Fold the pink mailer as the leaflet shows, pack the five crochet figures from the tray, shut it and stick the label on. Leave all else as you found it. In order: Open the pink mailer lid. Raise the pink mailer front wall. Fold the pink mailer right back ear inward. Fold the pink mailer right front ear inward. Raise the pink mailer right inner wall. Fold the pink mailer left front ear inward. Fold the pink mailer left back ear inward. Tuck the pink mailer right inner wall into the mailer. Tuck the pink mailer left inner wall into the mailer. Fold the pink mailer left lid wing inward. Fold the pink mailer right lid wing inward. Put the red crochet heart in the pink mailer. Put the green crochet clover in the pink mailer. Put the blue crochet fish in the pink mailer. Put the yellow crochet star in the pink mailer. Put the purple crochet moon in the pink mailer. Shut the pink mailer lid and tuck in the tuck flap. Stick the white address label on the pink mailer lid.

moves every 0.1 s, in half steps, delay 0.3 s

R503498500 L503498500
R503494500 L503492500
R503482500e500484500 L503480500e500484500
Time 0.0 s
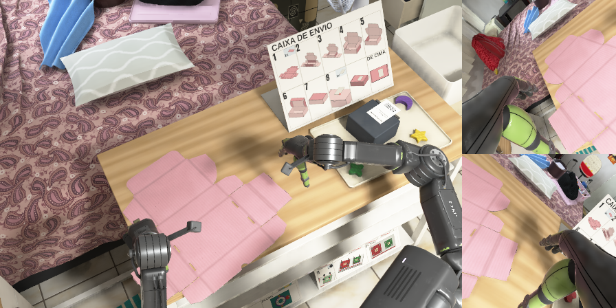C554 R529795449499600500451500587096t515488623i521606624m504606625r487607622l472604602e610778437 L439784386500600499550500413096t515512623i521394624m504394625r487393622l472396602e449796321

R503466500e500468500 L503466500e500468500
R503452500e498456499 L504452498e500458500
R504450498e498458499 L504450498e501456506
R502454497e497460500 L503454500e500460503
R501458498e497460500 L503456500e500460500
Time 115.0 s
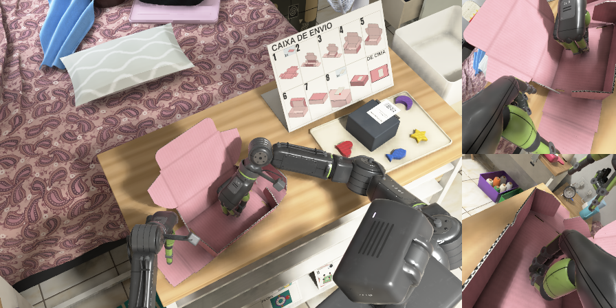C554 R487833437497600498422497438000t516535621i522544623m506542621r490543556l478542551e576799444 L445811405500600495494495400072t515513623i515395624m506456574r490460566l478461559e441786312

L493512492506478476500
L493514490506474472500
L494514488506474472500
L494514488508472473500
L495516491508472473500
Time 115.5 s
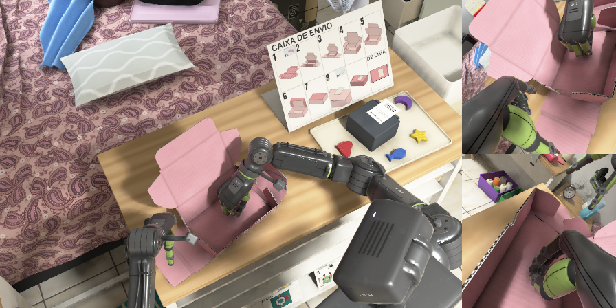C554 R487833437497600498422497438000t516535621i522544623m506542621r490543556l478542551e576799444 L445812404508600498502497400072t515513623i515395624m506456574r490460566l478461559e441787310

L496516492508474473500
L498516493509474472500
L497518498511474473500
L500522503511476473500e509508469
L504524505514476473500
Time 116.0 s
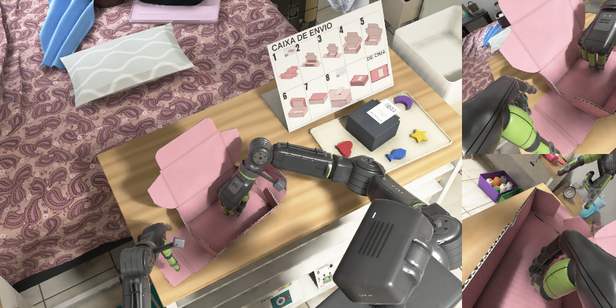C554 R487833437498600498422497438000t516535621i522544623m506542621r490543556l478542551e576799444 L445816401532594510527501404072t515513623i515395624m506456574r490460566l478461559e443791301

L505524509514476473500
L506526512514476473500
L505526514515476474500
L506528512515476474500
L506524512514478475500
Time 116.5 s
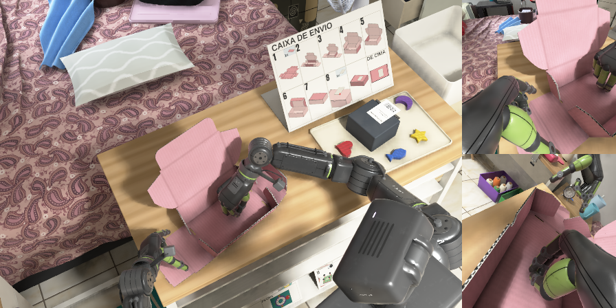C554 R487833437498600498422497438000t516535621i522544623m506542621r490543556l478542551e576799444 L446821402550581530549502413072t515513623i515395624m506456574r490460566l478461559e445794293

L504516508509486485500
hold
hold
hold
Lt499508497i505496499
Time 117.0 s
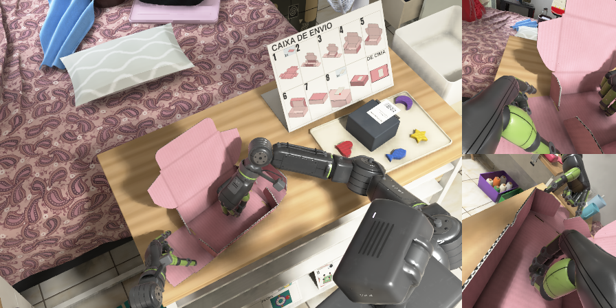C554 R487833437498600498422497438000t516535621i522544623m506542621r490543556l478542551e576799444 L448826406558565549564500423072t515513623i515395624m506456574r490460566l478461559e449800289

Lt499513494
Lt499512494i505496499
Lt499509495i504497499
Lt499505497i503497499
Li502497498
Lt500502499i501497498
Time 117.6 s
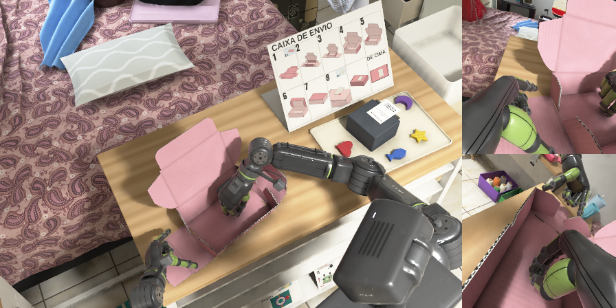C554 R487833437498600498422497438000t516535621i522544623m506542621r490543556l478542551e576799444 L448827406558564550565500424086t514524618i520391623m506456574r490460566l478461559e449800289

Li501496498
Li500496499
Li500496498
Li500497498
Li501496498
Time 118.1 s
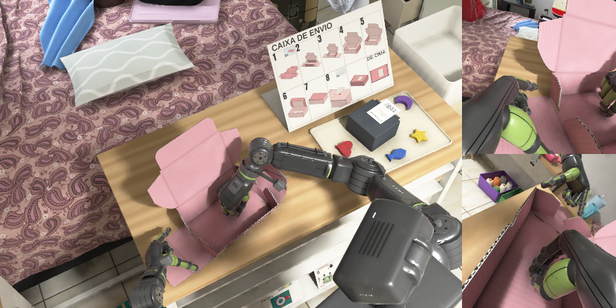C554 R487833437498600498422497438000t516535621i522544623m506542621r490543556l478542551e576799444 L448827406558564550565500424091t513529615i523390622m506456574r490460566l478461559e449800289

Li500493497
Li500493496
Li500497498
Li501497498
hold
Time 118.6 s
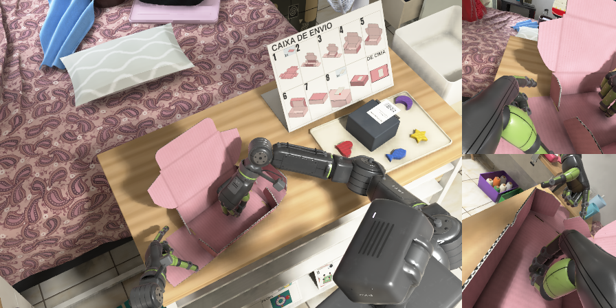C554 R487833437498600498422497438000t516535621i522544623m506542621r490543556l478542551e576799444 L448827406558564550565500424095t513529615i524382619m506456574r490460566l478461559e449800289

Li501496498
Li500496498
hold
Li500497498
Li501497498
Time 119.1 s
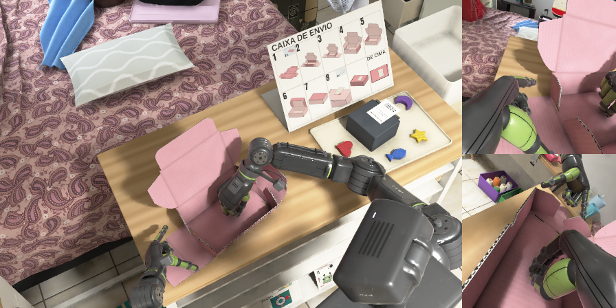C554 R487833437498600498422497438000t516535621i522544623m506542621r490543556l478542551e576799444 L448827406558564550565500424096t513529615i524379617m506456574r490460566l478461559e449800289

hold
Li500497498
Li500497498
L500500503i500497498
L506502505i500497498
L510504507i500497498
L511506509i500497498
L514504508i500497498
L514504508i500497498
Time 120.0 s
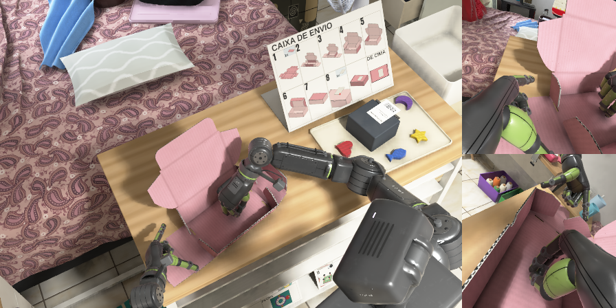C554 R487833437498600498422497438000t516535621i522544623m506542621r490543556l478542551e576799444 L449827406558564550565500424096t513529615i525373613m506456574r490460566l478461559e449800289

L512504507i501497498
L511504509i501497498
L513504510i501497497
L513504510i500497497
L514504508i500497497
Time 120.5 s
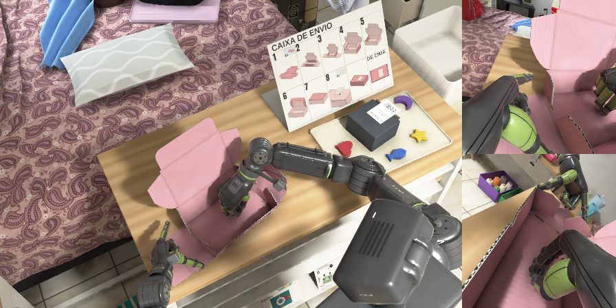C554 R487833437498600498422497438000t516535621i522544623m506542621r490543556l478542551e576799444 L452828408558564550565500424096t513529615i525369610m506456574r490460566l478461559e450802290

L512506507i500496496
L512504507i500496496
L506502505i500496496
Li501495495
hold
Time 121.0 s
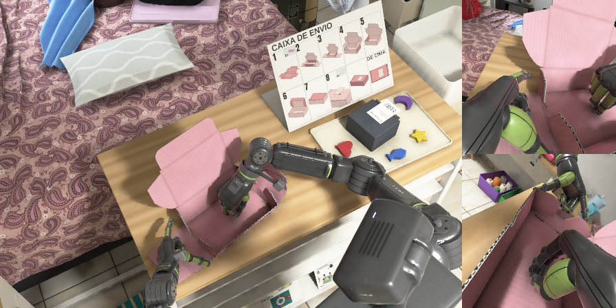C554 R487833437497600498422497438000t516535621i522544623m506542621r490543556l478542551e576799444 L456829410558564550565500424096t513529615i526365606m506456574r490460566l478461559e450803292

hold
L481502505501510496500t502483508i495511510
L461502511502520494500i489532523
L452498513505524494500
L453498512506526492500i494524513
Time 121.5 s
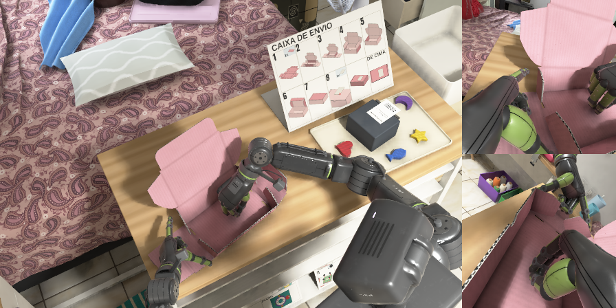C554 R487833437497600498422497438000t516535621i522544623m506542621r490543556l478542551e576799444 L457829410558564550565500424096t513529615i527358599m506456574r490460566l478461559e450804292

L455498513506526492500
L455500513503526492500
L455500513503526492500
L462500514505526494500
L484500521504518495500
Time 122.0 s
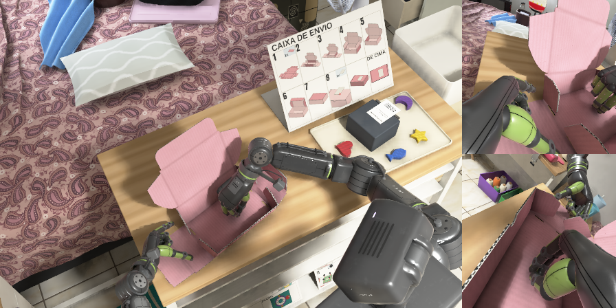C554 R487833437498600498422497438000t516535621i522544623m506542621r490543556l478542551e576799444 L446829412572558538547499412073t515513623i515393623m506456574r490460566l478461559e450806303

L506500525501510498500
L511502519500504500500
hold
L497500500500500500500
L498500499
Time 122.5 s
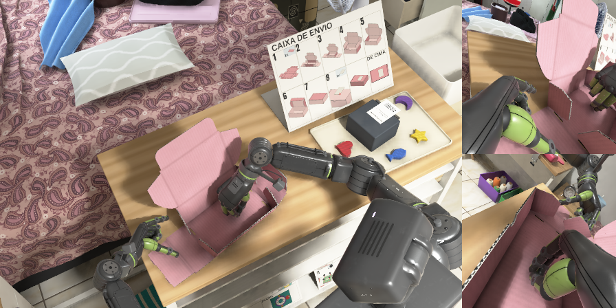C554 R487833437498600498422497438000t516535621i522544623m506542621r490543556l478542551e576799444 L440829416581553525529500404072t515513623i515394623m506456574r490460566l478461559e450805320

hold
L503500502
L513500513
L526502522
L534500528
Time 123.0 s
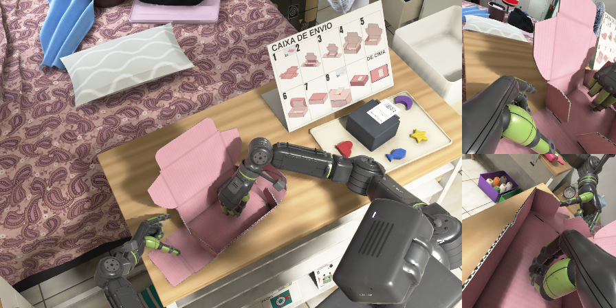C554 R487833437498600498422497438000t516535621i522544623m506542621r490543556l478542551e576799444 L441829417581553524528500404072t515513623i515394623m506456574r490460566l478461559e450805321

L532498524e500502503
L524494506
L516488489
L513486483
L515488481
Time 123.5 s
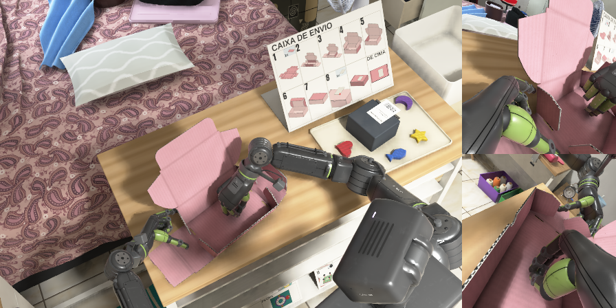C554 R487833437498600498422497438000t516535621i522544623m506542621r490543556l478542551e576799444 L447829422581553524528500404072t515513623i515394623m506456574r490460566l478461559e451806322

L516492482
L515494484
L509496489
Li502503501
L500500500
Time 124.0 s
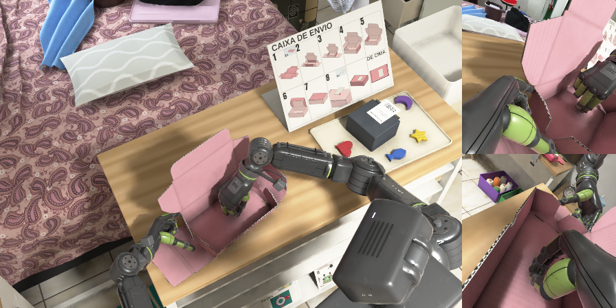C554 R487833437498600498422497438000t516535621i522544623m506542621r490543556l478542551e576799444 L452826418581553525529500404073t515513623i514393623m506456574r490460566l478461559e450806315

Li502504502
Li502504502
Li502505502
hold
hold
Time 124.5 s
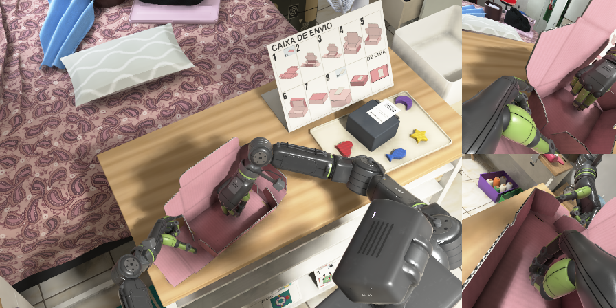C554 R487833437498600498422497438000t516535621i522544623m506542621r490543556l478542551e576799444 L453826417581553525529500404073t515513623i515392623m506456574r490460566l478461559e450807313

L494502508i501504501
L488504516i500504501
L483506519i500504501
L483510519i499503500
L480510513i499501500
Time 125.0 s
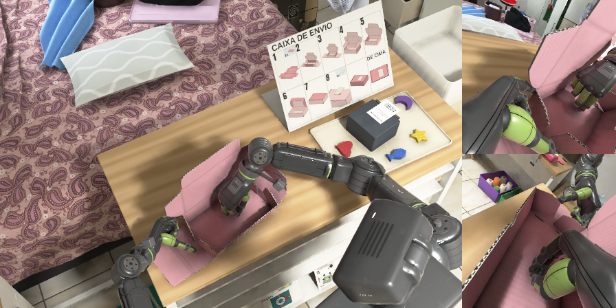C554 R487833437498600498422497438000t516535621i522544623m506542621r490543556l478542551e576799444 L452826418581553525529500404071t515513623i517396624m506456574r490460566l478461559e450807314

L481508505i499497499
L479504494i500495499
L479502489
L477500484i500498500
L478500483
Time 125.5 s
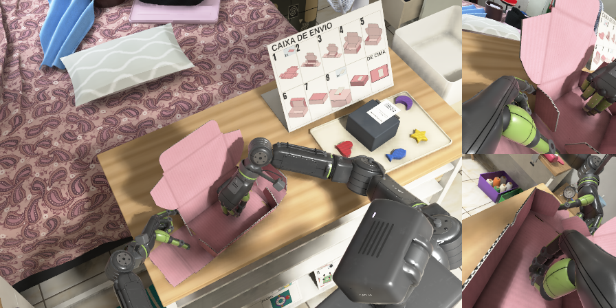C554 R487833437497600498422497438000t516535621i522544623m506542621r490543556l478542551e576799444 L448828421581553524528500404071t515512623i515397624m506456574r490460566l478461559e450806321

L473496476
L468492470
L464486468
L466484469500502503500
L483478479504510511500
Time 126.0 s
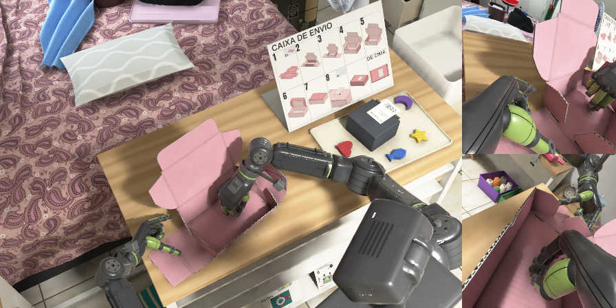C554 R487833437497600498422497438000t516535621i522544623m506542621r490543556l478542551e576799444 L441828416581553524529500404072t515512623i516394624m506456574r490460566l478461559e450805319

L502472491507520520500
L511468496508526526500
L512466497508526526500
L512468497508526526500e490474510
L512468497509526527500e490474507
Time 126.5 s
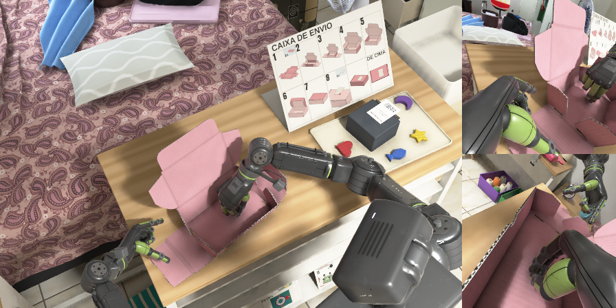C554 R487833437498600498422497438000t516535621i522544623m506542621r490543556l478542551e576799444 L437822410577561519519506402072t515513623i516394624m506456574r490460566l478461559e447801317

L512470497510526526500
L514476495512526524500
L515482497514524524500
L515488497516522525500
L516496495517522523500
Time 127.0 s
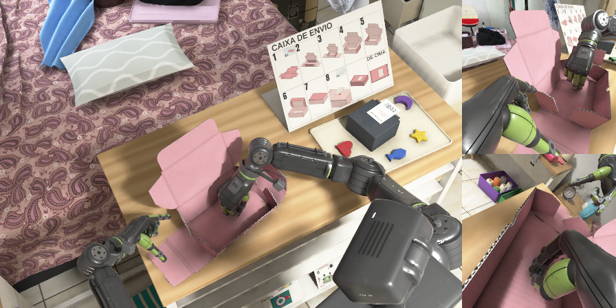C554 R487833437498600498422497438000t516535621i522544623m506542621r490543556l478542551e576799444 L439815408565576508495515401072t515513623i516394624m506456574r490460566l478461559e445795320

L519504495521522521500
L519512495524522518500
L518518496525522517500
L520522497528520516500
L521526499529520515500
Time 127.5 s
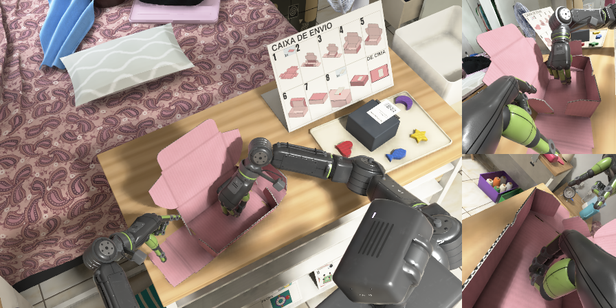C554 R487833437497600498422497438000t516535621i522544623m506542621r490543556l478542551e576799444 L444814407547588510467528410072t515513623i516394624m506456574r490460566l478461559e445795319

L521528496529520515500
L520526497525518514500
L511516499515510509500
hold
hold
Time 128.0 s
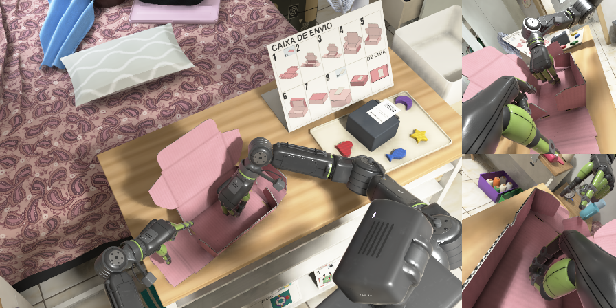C554 R487833437497600498422497438000t516535621i522544623m506542621r490543556l478542551e576799444 L449820406536590525445542428072t515513623i516394624m506456574r490460566l478461559e447802315

hold
hold
hold
L500500500
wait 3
Lt505497501i500498499m500500501
Lt534476502i502491496m500501515r500501505l500500501
Lt557446489i506475486m498471546r498491534l499500516
Lt553420469i509465476m498419544r493449554l493478540
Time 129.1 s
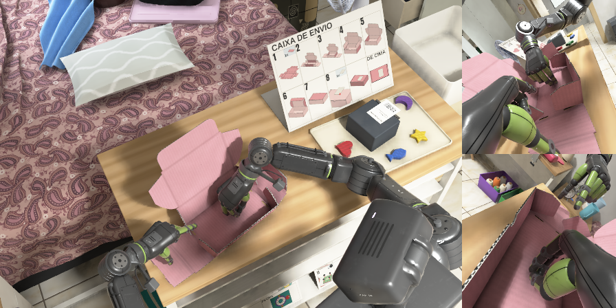C554 R487833437497600498422497438000t516535621i522544623m506542621r490543556l478542551e576799444 L450821406534590528442544431072t515512623i516394624m506456574r490460566l478461559e448804314

Lt516412454i509470477m499398514r493405532l482435536
Lt487435462i506484485m501423486r495411501l482420509
Ll485441486
Lt485488494i501497496m500490491r500485489l497479487
Lt491495498i500498498m500494493r499491492l500493494
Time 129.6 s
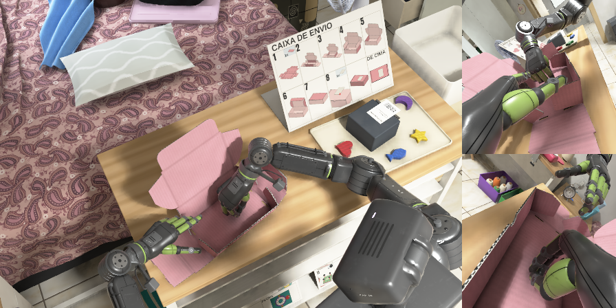C554 R487833437497600498422497438000t516535621i522544623m506542621r490543556l478542551e576799444 L450822406534590528442544431044t581433596i524364605m504384625r484412622l473438601e448804314

L500512503r499493493l501496497
L504532508e505506504
L504546511l500499498e508510506
L504542508500502500500l500498498
L509534502t501499499
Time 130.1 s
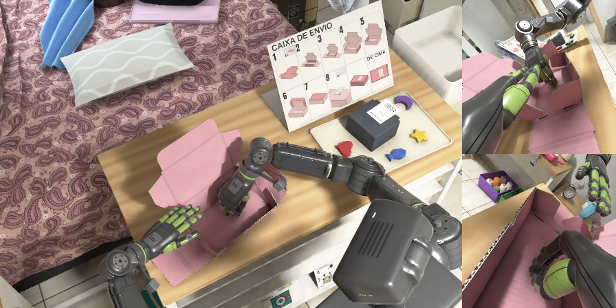C554 R487833437497600498422497438000t516535621i522544623m506542621r490543556l478542551e576799444 L450823406534590528442544431030t555397575i527356597m504347602r482356599l460377586e449804314

L514522495l500498498
L517516491l500499498
L520512490
L521512496l500501500
L518512506l500501501
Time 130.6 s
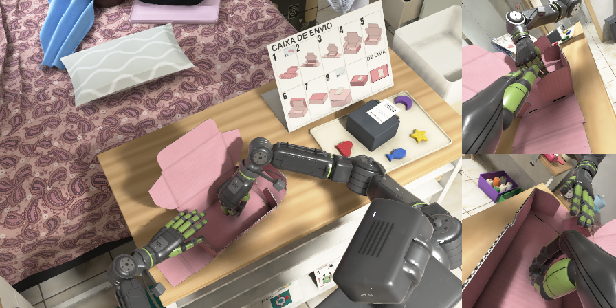C554 R487833437497600498422497438000t516535621i522544623m506542621r490543556l478542551e576799444 L453832407535590528441544432030t556396574i527356597m504347602r482355597l460376585e451807314

L516514515
L517514518
L515512519
L514512521
L511510519
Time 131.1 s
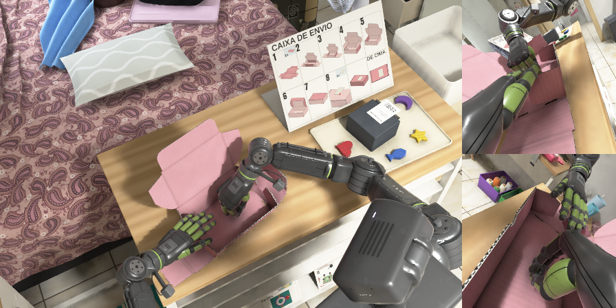C554 R487833437497600498422497438000t516535621i522544623m506542621r490543556l478542551e576799444 L458836408535590528441544432029t556396574i527356597m504347602r482355597l460377585e452810312

hold
Lt500501502
hold
hold
Lt501502502
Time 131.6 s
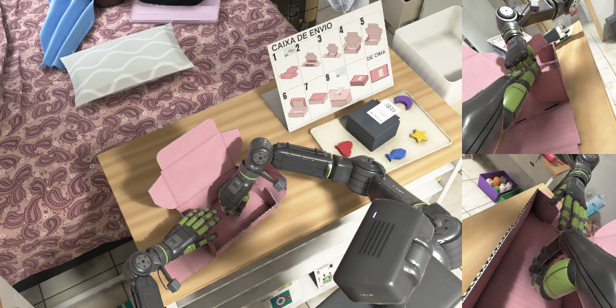C554 R487833437497600498422497438000t516535621i522544623m506542621r490543556l478542551e576799444 L461837412535589528441544432029t555395573i527356597m504347602r482355597l461377584e454811316

Ll499501501
L492490494
L485464486
L473446479
L465446473t500499499
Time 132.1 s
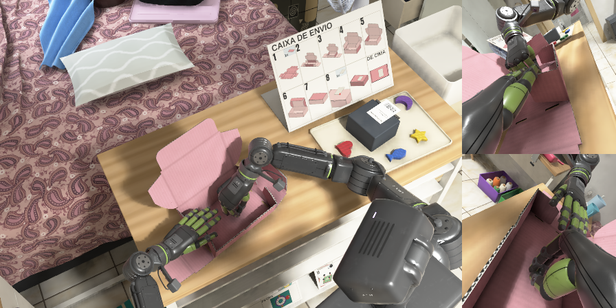C554 R487833437497600498422497438000t516535621i522544623m506542621r490543556l478542551e576799444 L461836412535589528442544432029t554396575i527356597m504347602r482355597l460377585e454811316

L460454467
L458458465
L468470476e485478483
hold
hold
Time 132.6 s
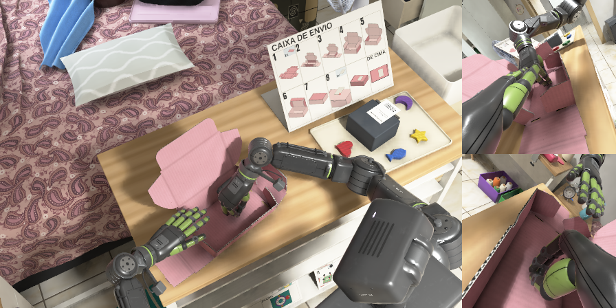C554 R487833437497600498422497438000t516535621i522544623m506542621r490543556l478542551e576799444 L453824404535590528442544432030t556396575i527356597m504347602r482355597l460378585e450806312

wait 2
Lt506503501i499503503m500503503
Lt520522513i495512512m499530520r501514512l501503503
Lt519551532i491523519m499581517r503559523l504527517
Lt495578545i491530521m501601479r506595497l513567510
Lt451590538i494526515m503573455r506584460l517577478
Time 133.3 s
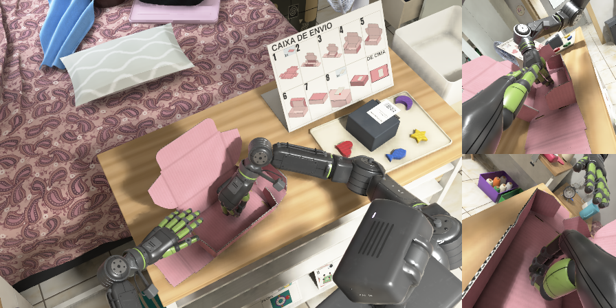C554 R487833437497600498422497438000t516535621i522544623m506542621r490543556l478542551e576799444 L450821402535590528442544432030t557397575i526357598m504347602r482355597l460378585e448803310

Lt446568519m502529460r506545448l513553460
Lt457539503i499507503l508517468
Lt481517497m500502493l504501488
Lt491501499i500503501m500500495r500500497l501499494
L500496503496492492500t496494502i499505502m500500497
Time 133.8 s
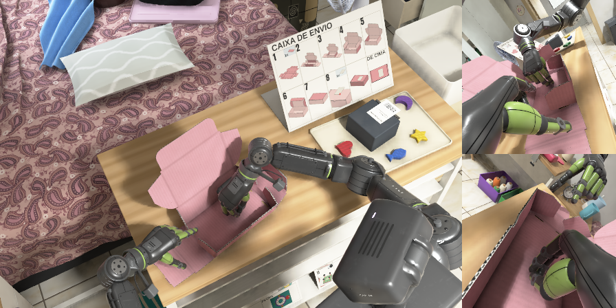C554 R487833437497600498422497438000t516535621i522544623m506542621r490543556l478542551e576799444 L450821402535590528441544432057t536496626i516392623m506455581r490459577l475460575e448803310

L500492507492480484500t498497501i500501500
L501490508489474479500t500493502i500509503r500500499
L503488510488472476500t500502500i500501500
L503488510488472476500
L501488508490472477500i500496499
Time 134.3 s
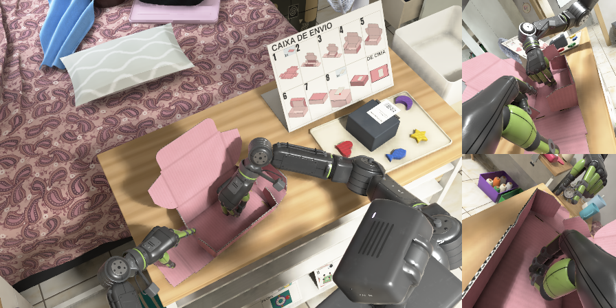C554 R487833437497600498422497438000t516535621i522544623m506542621r490543556l478542551e576799444 L450821403538588528449545427064t515506625i515399625m506456574r490460566l479461560e448804309

L501490508489474479500
L503490510489474479500
L503490510488472476500
L503490510488472476500
L503488510490474477500
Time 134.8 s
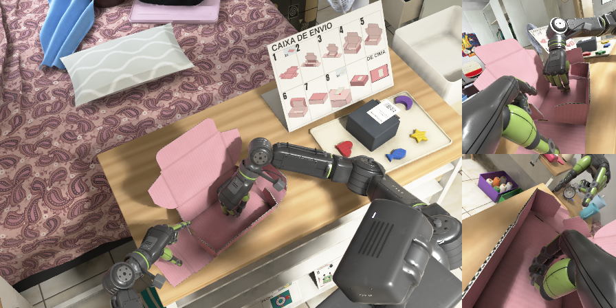C554 R487833437497600498422497438000t516535621i522544623m506542621r490543556l478542551e576799444 L451817405549582530479544413065t515507624i515399625m506456575r490460566l479461560e449804304

L503488510489474479500
L503490510487472477500
L504490508488472476500
L504490508490472477500
L504488508490472477500
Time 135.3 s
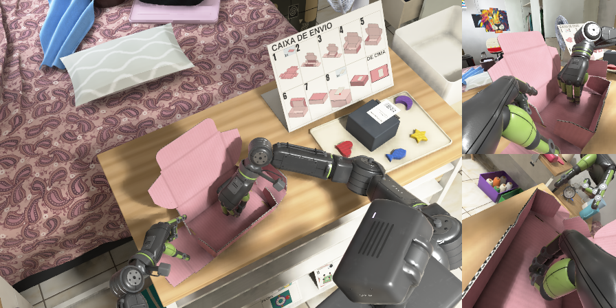C554 R487833437497600498422497438000t516535621i522544623m506542621r490543556l478542551e576799444 L453814407557575535508537407065t515508624i515399625m506456575r490460566l479461560e448803299

L504488508488474476500
L504492511488474476500
L504494511491474475500
L504494511494476472500
L509500512498478470500
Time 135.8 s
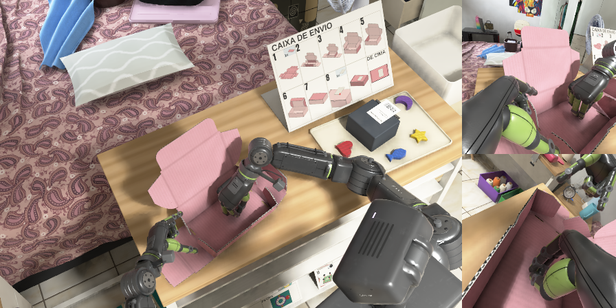C554 R487833437497600498422497438000t516535621i522544623m506542621r490543556l478542551e576799444 L454810410562565544541520411065t515508624i515399625m506456575r490460566l479461560e447800295

L510506513502482468500e505506494
L512514514510488467500
L511522516517492468500
L512528517520496470500
L512528517522498471500
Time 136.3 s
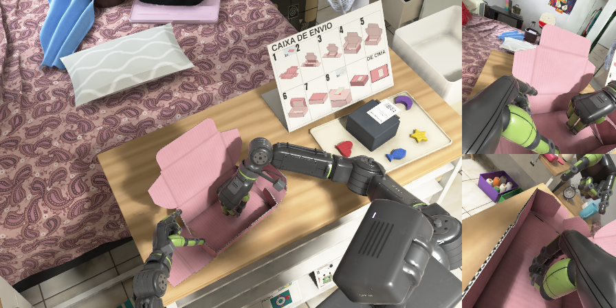C554 R487833437497600498422497438000t516535621i522544623m506542621r490543556l478542551e576799444 L456809413567550555562504422065t515508624i515399625m506456575r490460566l479461560e447799293

L509520512516500479500
L504510505507500490500
hold
hold
L498506503
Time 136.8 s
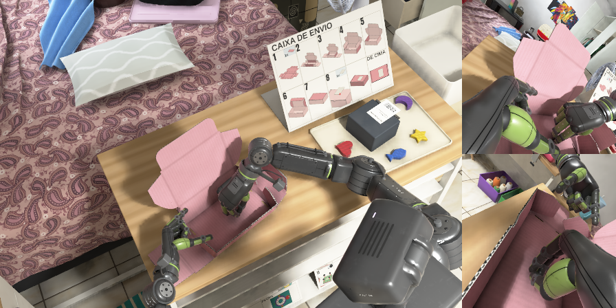C554 R487833437497600498422497438000t516535621i522544623m506542621r490543556l478542551e576799444 L460814417574522563565500424065t515508624i515399625m506456575r490460566l479461560e455812295

L495512506498500499500
L495514506
L495514506498500499500
L496514505
L498514503
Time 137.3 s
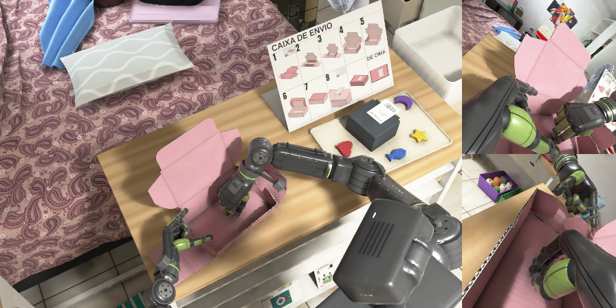C554 R487833437497600498422497438000t516535621i522544623m506542621r490543556l478542551e576799444 L460816418574520564565499424065t515508624i515399625m506456575r490460566l479461560e456814295

L499516502
L499514502
L500510500i499500500
L500508500
hold
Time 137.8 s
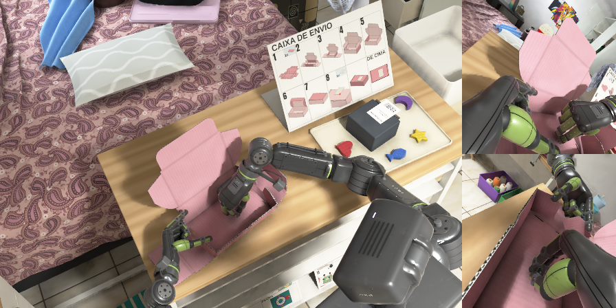C554 R487833437497600498422497438000t516535621i522544623m506542621r490543556l478542551e576799444 L459819418574520564565499424065t515508624i516399625m506456575r490460566l479461560e458816297

Lt499500500i497500500
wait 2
L500508500t499488500i498510500
L500508500497500498500i498512500
L501508498i498511499
L501508498t499491499i498509499
L501510498497500498500t500489500i499511500
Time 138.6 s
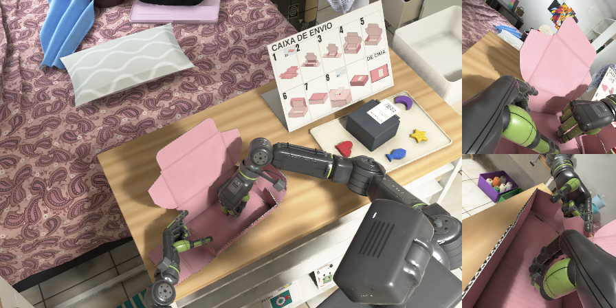C554 R487833437497600498422497438000t516535621i522544623m506542621r490543556l478542551e576799444 L459820418574520564565500424061t516505625i516402626m506456574r490460566l479461560e458816297

L501510498495500496500t499488500i498505500
L503510500t499496500i498505500
L503508500t499498500i498503500
L503510500497502498500t499498500
Lt499496499i499505499
